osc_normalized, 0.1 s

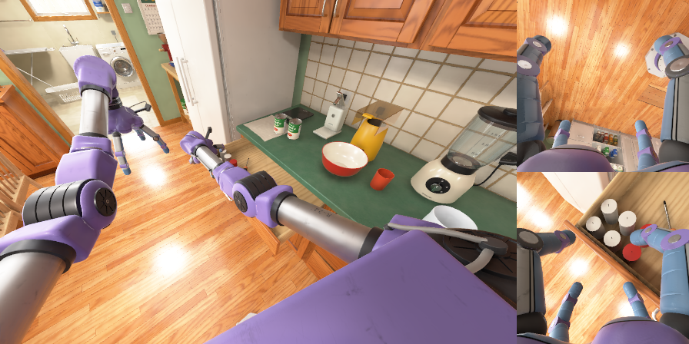R 902 -74 174, 61 -22 -76, -79 -16 -59, 119, tips 0 -70 179, 69 0 179, 0 69 179, -69 0 179. L 779 202 374, -1 7 -100, -17 -98 -7, 195, tips 0 110 179, 110 0 179, 0 -110 179, -110 0 179. Camera 95 -32 791, 66 -28 -70, -39 -92 0

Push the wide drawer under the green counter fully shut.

[-0.014, 0.014, -0.064, 0.012, 0.001, 0.007, -0.23, 0.000, 0.000, 0.000, 0.000, 0.000, 0.000, 0.000, 0.000, 0.000, 0.000, 0.000, 0.000, 0.000, 0.000, 0.000, 0.000, 0.000, 0.000, -1.00, 0.000, 0.000, 0.000, 0.000, 0.000, 0.000, 0.000, 0.000, 0.000, 0.000, 0.000, 0.000]
